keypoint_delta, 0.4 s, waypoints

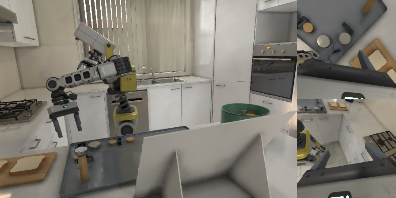R -512 121 1580, -23 56 -80, -92 -40 -1, 110. L -347 313 779, 26 94 -23, -67 0 -74, 76. Base. Camera 430, -1 23 97, 100 4 0

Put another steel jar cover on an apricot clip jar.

R500500500 L523527483507500501496500510 B500500500
